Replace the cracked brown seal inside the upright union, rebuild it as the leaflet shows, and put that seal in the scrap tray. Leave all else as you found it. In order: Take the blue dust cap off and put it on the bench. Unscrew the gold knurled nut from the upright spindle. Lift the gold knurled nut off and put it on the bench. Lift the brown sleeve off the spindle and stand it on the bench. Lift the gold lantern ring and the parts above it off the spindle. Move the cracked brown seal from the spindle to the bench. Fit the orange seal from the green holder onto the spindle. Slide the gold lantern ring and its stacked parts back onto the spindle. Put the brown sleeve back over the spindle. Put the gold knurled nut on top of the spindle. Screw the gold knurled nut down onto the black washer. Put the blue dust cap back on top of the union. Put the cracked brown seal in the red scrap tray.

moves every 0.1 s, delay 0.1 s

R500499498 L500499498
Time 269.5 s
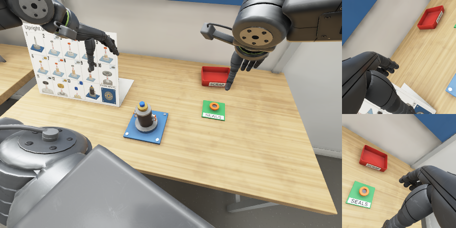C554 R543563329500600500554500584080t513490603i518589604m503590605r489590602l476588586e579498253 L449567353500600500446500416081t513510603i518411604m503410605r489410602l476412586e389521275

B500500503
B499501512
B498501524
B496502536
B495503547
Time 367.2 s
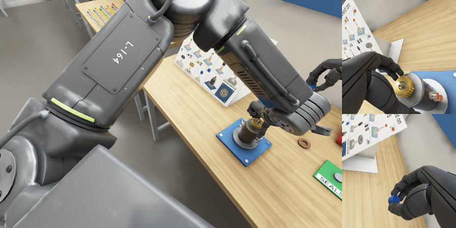C554 R607576332500600500513500599011t513529604i521552605m506552605r491536546l481535542e616530234 L571600316500600501473501404067t514512602i520432606m506432605r491466555l482468550e503520320

Lt501479503
L499499499
L500499498t501495500
hold
hold
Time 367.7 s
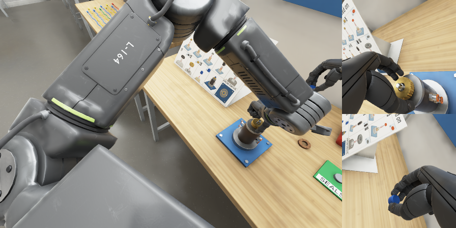C554 R607577332500600500513500599011t513529604i521552605m506552605r491536546l481535542e616530234 L571600316500600500473500404045t512490605i520432606m506432605r491466555l482468550e503520319

hold
hold
L498499500
L498499500500499500500t500498500i500502500m500502500
L498501500500498500500t500496499m500503499
L498502499500496500500t501486498i499508499m499507498r500500498l501499499
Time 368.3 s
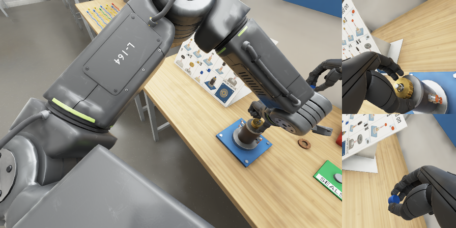C554 R607577332500600500513500599011t513529604i521552605m506552605r491536546l481535542e616530234 L571600316500600500473500404044t513489605i520433606m506433605r491466555l482468550e503520319

L498502499t500497500i500505500m500504500r500500501l501500500
L498501499t500502500i500505500m500504501r500500501
L498501500i500504500m500503501r500500501l500500501
Li500505500m500505500
Li500505500m500505500
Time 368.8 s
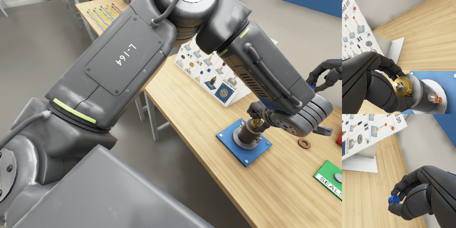C554 R607577332500600500513500599011t513529604i521552605m506552605r491536546l481535542e616530234 L571601315500600500476500403034t513485604i520440605m505439605r492466556l482467550e503521319

Lt500499500i500501500m500501500
Lt501481497i499508498m500507497r500500499l500500499
Lt503466489i498516494m499515493r500500497l500500498
Lt504459482i497522492m499520491l501500498
Lm499520491l501500498
Lt505460481i496523491m499521490r500500498l501499498
Lr500500498
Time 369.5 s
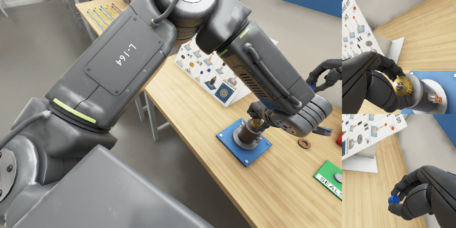C554 R607577332500600500513500599011t513529604i521552605m506552605r491536546l481535542e616530234 L571601315500600500476500403027t513482604i521442605m505442605r492466553l482467548e504521319

Lr500500498l500500498
hold
Lm503520491r500500498l500500498
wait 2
Lt505460481r500499498l500499499
L497500500500501500500
L497500500500512500500
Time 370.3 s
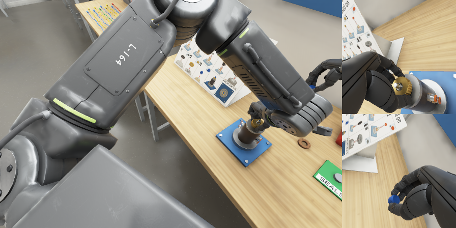C554 R607577332500600500513500599011t513529604i521552605m506552605r491536546l481535542e615530234 L571601315500600500476500403026t512481604i519442605m501443604r492466549l482466544e503521319

L497500501500524500500
L497501500500534500500
L498501500500538500500e470516527
Rt501510497m500498500 L499501500500539500500t498460480i499524491r500499499l500499499e467523530
L499500500500540500500
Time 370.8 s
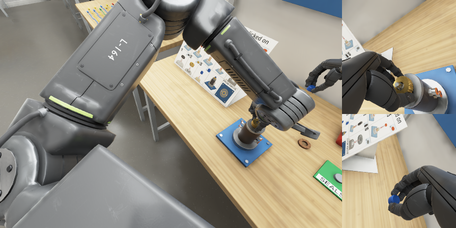C554 R607577332500600500513500599011t513529604i521552605m506552605r491536546l481535542e616530234 L571601316500600500442500419025t521481604i517441605m500446604r492465548l482466544e494524326

L500500499500540500500t492461481i499525491m504516492
L499500499500538500500t490460480
L500500499500528500500
Lt487460480m502515492
hold
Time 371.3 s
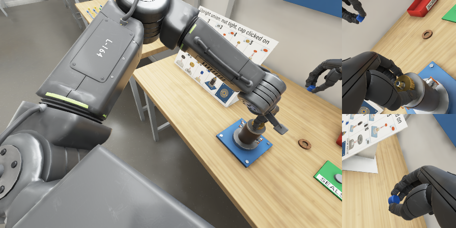C554 R607577332500600500513500599011t513529604i521552605m506552605r491536546l481535542e616530234 L571601316500600501411500454025t524481604i519442605m504446605r492464547l482465543e486527331

hold
hold
L498500498499499500500t490467487i499518494m499512495
Ri498492497m499496499 L498500498500496500500t495489498i500506499m500504499
L498501498500493500500t500501500i500499500m500499500
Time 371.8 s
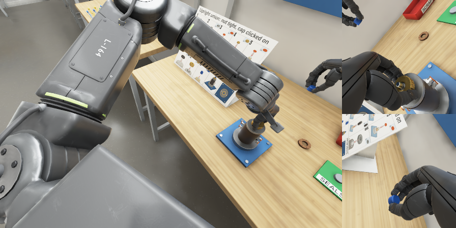C554 R607577332500600500513500599011t512529604i520552605m506552605r491536546l481535542e616530234 L571601316500600500410500456025t525481604i518442605m505445605r492464547l482465543e485527332

L498501498500493500500t500502500i500499500e506498497
L499501498500494500500t499502500i500498500m501499500
R498499498 L499499498500495500500t499502500i500498500m501499500
R492502495 L499492498t497505500i500495500m500494500r500500501l500501501
R482504491 L498482499500498500500t493509501i501488500m500488500r500502503l500500502
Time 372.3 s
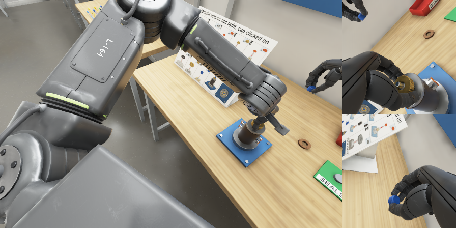C554 R607577331500600500513500599010t512529604i520552605m505551605r491536546l481535542e616530234 L571601316500600501415501447031t525484604i518439605m506442605r492464547l482465543e487526331

R466509484 L490469503t491506501i501491500m499487500r500501505l500501503
R452512478 L479462507t492503501i501496500m500494500r500501503l501502505
R442515473e499494496 L462467515t494500500i501501500r500500502e456481506
R438517471e498493500 L447479520r500500502l500500502e443488508
R438519471 L439489524m500501500l500500501e435495509
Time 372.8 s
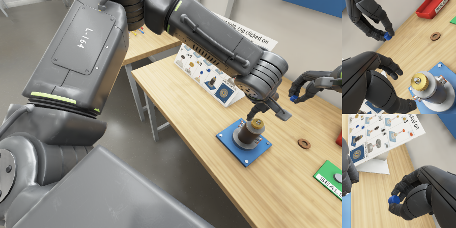C554 R591582324500600501514499599010t512529604i520552605m505551605r491536546l481535542e616529231 L563589319501600501416501446048t514491605i520430605m506430605r492466552l482467548e478520332

R442520473 L439495524499500501500r500500502l500500502e435502507
R455519479 L450497519t499500500l500500501e446505504
R470517486 L464499514r500500502l500500501e461504501
R485511492 L480500507
R495506496
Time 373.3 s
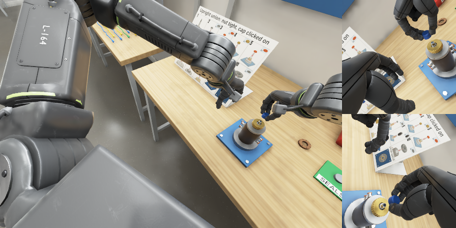C554 R572590315500600501513499599010t512529604i520552605m505551605r491536546l481535542e616527234 L543587327501600500415500447047t513490605i520431605m506431605r492466555l482467550e454520334

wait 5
L499499498
hold
hold
hold
R500504499
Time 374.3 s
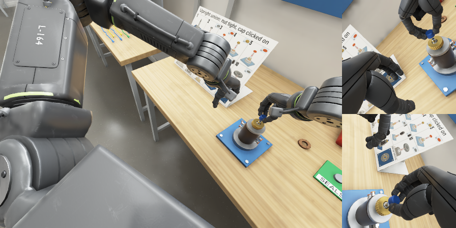C554 R571591314500600500513500599010t512529604i520552605m505551605r491536546l481535542e615528234 L541587327500600500416500446047t513491605i520431605m506431605r492466555l482467550e452520334

R500508499
R500510499
R500509499
R500508499
R499507499
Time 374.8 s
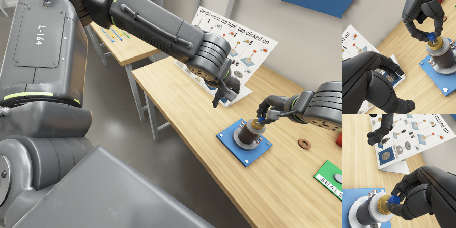C554 R571594314500600500513500599010t512529604i520552605m505551605r491536546l481535542e616530235 L541587327500600500416500446047t513491605i520431605m506431605r492466555l482467550e452520334

R499505499
hold
hold
L499499499
hold
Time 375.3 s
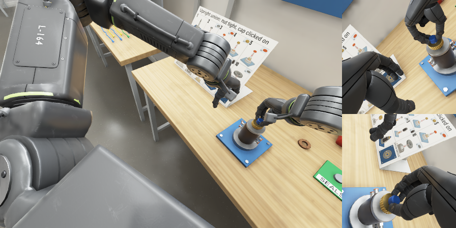C554 R571596314500600500513500599010t512529604i520552605m505551605r491536546l481535542e616531235 L541587327500600500416500446047t513491605i520431605m506431605r492466555l482467550e452520334

Ri499493498m500497498
R500501499t503517494i498489496m500493496r500500501l500500501
R500503499t503523490i498486495m500490495
R500506499t503524490
R499507499i498485494l501500500
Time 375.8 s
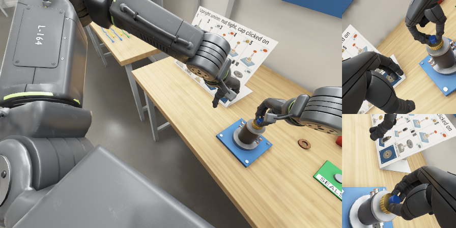C554 R571596315500600500513500599009t513529604i520552605m505550604r491536547l481535543e616531236 L541587327500600500416500446047t513491605i520431605m506431605r492466555l482467550e451520334

R499508499t504524490
R499507499499501500500r500500499
hold
hold
hold
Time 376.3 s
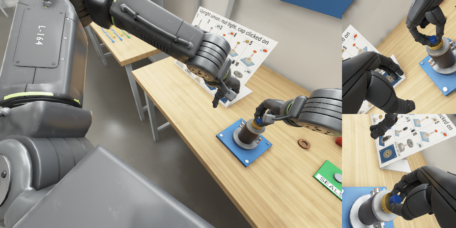C554 R571597315500600500514500599008t511530604i521550604m505550604r491536547l482535543e616532236 L541587328500600500416500446047t513491605i520431605m506431605r492466555l482467550e452520334

R500500500500500500500
hold
Rt506524489i496488495
hold
R499500499
hold
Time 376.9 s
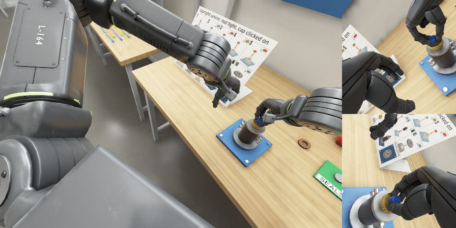C554 R571597315500600500514500599009t512529604i520551605m505550604r491536547l482535543e616532236 L541587328500600500416500446047t513491605i520431605m506431605r492466555l482467550e452520334

R499500499
hold
hold
R499499499
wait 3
Rt503515494i499491497m500494497
Rt501503500i500498500m500499500
Rt500499500i500501500m500501500
Rt500499500i500502500m500502500
Rt500499500m500502500
Rt500498500i500502500m500503500
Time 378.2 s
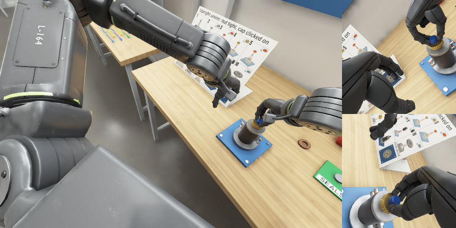C554 R571596315500600500514500599014t512527605i519554605m505553605r491536547l482535543e616532236 L541587327500600500416500446047t513491605i520431605m506431605r492466555l482467550e451520334

Rt501492500i500507500m500507500r500500501l500500501
Rr500499503l501498503
Ri500504500r500497504l500498504
Rr500499505l500499502
Ri500499500l500500501
Rr500500503l501500501
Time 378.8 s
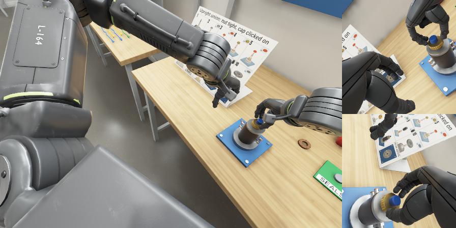C554 R571596315500600500514500599028t513519605i519560605m505560605r491533551l482533546e616532236 L541587327500600500416500446047t513491605i520431605m506431605r492466555l482467550e451520334

Rr500500502
Rr500500502l500500501
R500498499r500500502l500500501
R500493499l500500501
R505489498t500495500i500505500m500505500l500500501
R517488498500501500500t500490500i500511500m500510500l500500501
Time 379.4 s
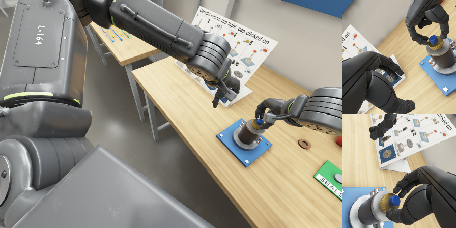C554 R571596315500600500514500599028t513519605i519559605m505560605r492534555l482533548e616531236 L541587327500600500416500446047t513491605i520431605m506431605r492466555l482467550e451520334

R529493498500504500500t500488500i500512500m500512500l500500501
R535503497500512500500l501500501
R539514497500518500500
R546524497500522500500e506513492
R554530497500523500500e506515492
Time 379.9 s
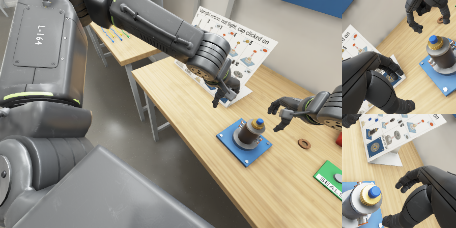C554 R582595314500600500524500597053t512507605i519572605m505572605r492534556l482533550e618532230 L541587327500600500416500446047t513491605i520431605m506431605r492466555l482467550e451520334

R559534496500524500500
R562535495500524499500
R562536495500523499500
R562535496500523499500
R559534496500522499500e501517503
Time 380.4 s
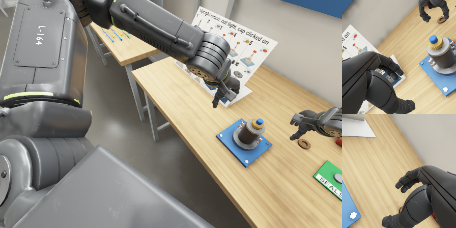C554 R606609313499600500555501583053t513506605i519572605m505573605r492534556l482533550e621540226 L541587327500600500416500446047t513491605i520431605m506431605r492466555l482467550e451520334

R552530496500520499500
R540523497500515499500
R526515498500510499500
R513507499
hold
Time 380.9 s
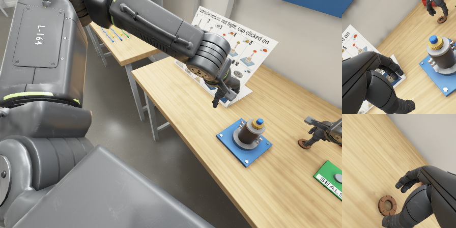C554 R627621312499600499575501566053t513506605i519572605m505573605r492534556l482533550e621546227 L541587327500600500416500446047t513491605i520431605m506431605r492466555l482467550e451520334

R501500500501501499500
hold
hold
R499508499t500502500i500498500m500499500
R499517498t500503500
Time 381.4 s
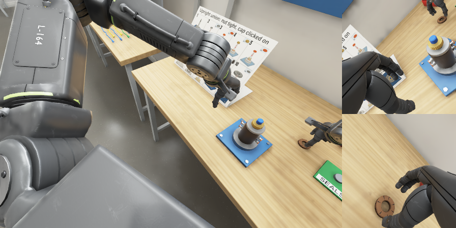C554 R629622312500600500577500564053t513506605i519572605m505573605r492534556l482533550e621547228 L541587327500600500416500446047t513491605i520431605m506431605r492466555l482467550e451520334

R499522498t500507500i500497500m500497500r500500498l500500499
R500521498t500504500i500495500m500496500r500500499l500500501
R500515499t500504500i500495500m500495500r500500501l500500501
R499509499t500504500i500495500m500495500r500500501l500500501
Ri500495500m500496500
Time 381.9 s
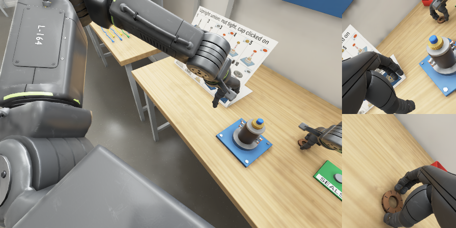C554 R629629311500600500577500564043t513512605i519567605m505568605r492534555l482533550e621551229 L541587327500600500416500446047t513491605i520431605m506431605r492466555l482467550e451520334

R499503499t500504500m500496500
Rt500504500i500496500m500496500
Rt501500500i501500500m500496500
Rm500498500
Rt501505500i500498500m500499500r500500499l500500499
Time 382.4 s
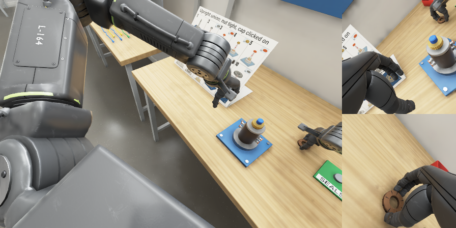C554 R629630312500600500577500564038t512512604i520563605m505562605r492534556l482533550e621551229 L541587328500600500416500446047t513491605i520431605m506431605r492466555l482467550e452520334

Rt501507499r500500497l500500498
Ri500497500m500499500l501500498
Rt501508499l501500498
Rm500498500r500500498l501500498
R499500499
R499496499
R500487499i499496499m500497499r500501498l500501499
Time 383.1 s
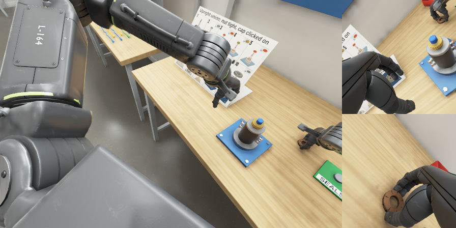C554 R629629312500600500577500564036t513514604i520563605m505563605r492534552l483533547e621551229 L541587328500600500416500446047t513491605i520431605m506431605r492466555l482467550e452520334

R500475500e500485498
R499468499t500504500i499497500l500501499
R499468499m500498500
R498476499i500497500
R499486500
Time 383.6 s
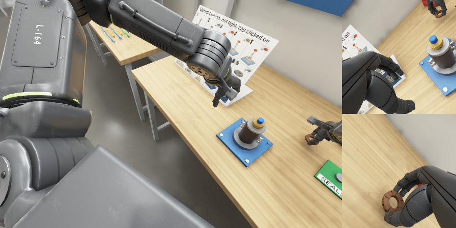C554 R629619311500600500576500564037t512513605i519563606m505563605r492534550l482534546e621545227 L541586327500600500416500446047t513491605i520431605m506431605r492466555l482467550e451519334

hold
hold
hold
hold
R502492498
R509484498
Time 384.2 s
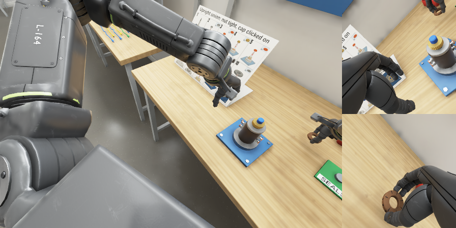C554 R629616312500600500577500564036t512513605i520563605m505563605r492534550l482534546e621544226 L541586327500600500416500446047t513491605i520431605m506431605r492466555l482467550e451519333

R527481497500497500500
R545484496500495500500
R561493494500492500500
R568500493500492500500e501506496
R571506492500491500500t499506499
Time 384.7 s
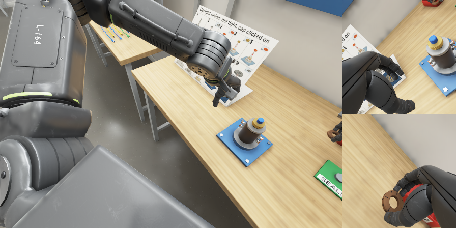C554 R644611310499600499572501569036t512513605i520563605m505562605r492534550l482534545e622543222 L541586327500600500416500446047t513491605i520431605m506431605r492466555l482467550e451519334

R571508493501492499500t499507499m500497499
R569508493501492499500t500507499
R565507494501493499500
R552506495501494499500
R537505496501496499500
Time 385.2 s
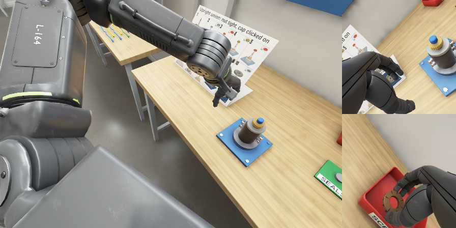C554 R673614308499600499564501577036t512514604i520563605m505562605r492534550l482534545e621550227 L541586327500600500416500446047t513491605i520431605m506431605r492466555l482467550e451519334

R519503497
hold
hold
R499499499500500499500t501505499m500498499
hold
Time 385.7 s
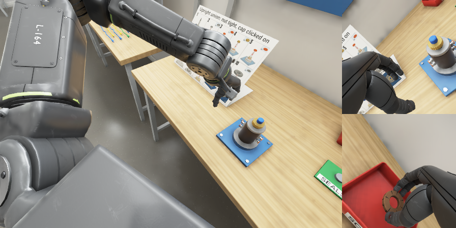C554 R681615307499600500561500579036t512514604i520563605m505563605r492534550l482534545e619556233 L541586327500600500416500446047t513491605i520431605m506431605r492466555l482467550e451519333

Rt501505500
hold
R498503499
R498510499
R498519499
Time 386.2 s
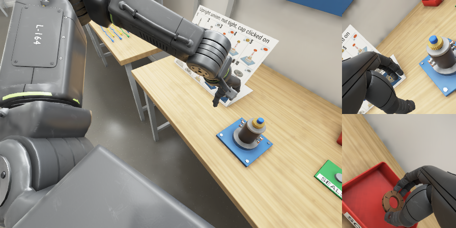C554 R681616307500600500561500579036t512514605i520563605m505563605r492534550l482534545e619557233 L541586327500600500416500446047t513491605i520431605m506431605r492466555l482467550e451519333

R498526499
R498527499t500503500i500499500m500499500
R498523499t499500500i500499500m500499500
R498515499t500499500i500501500m500501500
Rt500498500i500502500m500502500
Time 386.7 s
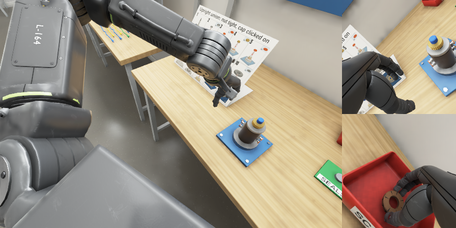C554 R681626307499600500561500579037t512513605i520563606m505563605r492534550l482534545e617563237 L541586327500600500416500446047t513491605i520431605m506431605r492466555l482467550e451519333

Rt500498500i500503500m500503500
Rt500497500i500504500m500503500
Rt501491500i500511500m500508500r500500502l500500501
Rt501490499i500512499m500508500r500499504l500499503
R498497499t501491499i500511499l500499503
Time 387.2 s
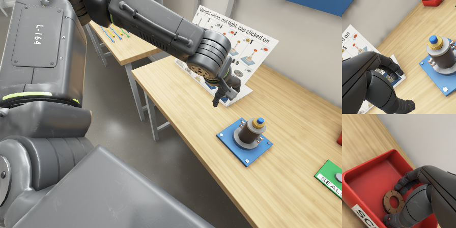C554 R681627307500600500561500579050t512507605i520570606m505569605r492534551l482534546e616564238 L541586327500600500416500446047t513491605i520431605m506431605r492466555l482467550e451519334

R498489499t500498499i500507499
R498477499t500502500i500499500r500500502l500500501
R498462498i500496500l500500501e508475488
R497449497i500496501e509468484
R495441495e510463482
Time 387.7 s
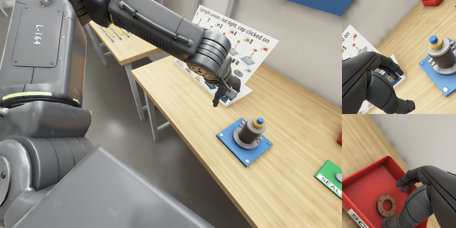C554 R681620307500600500561500579057t513504604i520575605m505573605r492533555l482533549e618560235 L541586327500600500416500446047t513491605i520431605m506431605r492466555l482467550e451519333

R493439492l501500501
R491442490i500499500
R491451490
R492464492
R495477494
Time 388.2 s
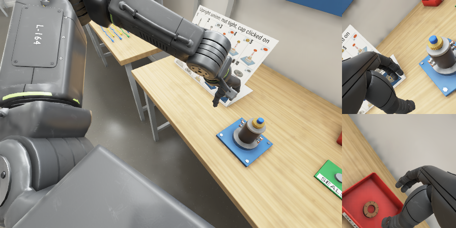C554 R679597304500600500562500579056t513505604i520573605m505573605r492534555l483533550e622546225 L541586327500600500416500446047t513491605i520431605m506431605r492466555l482467550e451519334

hold
hold
R498498499
hold
hold
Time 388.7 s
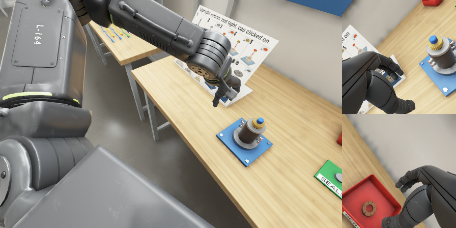C554 R678593303500600500561500579056t513505604i520573605m505573605r492534555l483533550e622543223 L541586327500600500416500446047t513491605i520431605m506431605r492466555l482467550e451519333

hold
hold
hold
hold
hold
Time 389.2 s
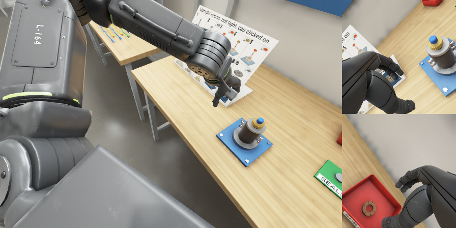C554 R678593303500600500561500579056t513505604i520573605m505573605r492534555l483533550e622543223 L541586327500600500416500446047t513491605i520431605m506431605r492466555l482467550e451519334

done
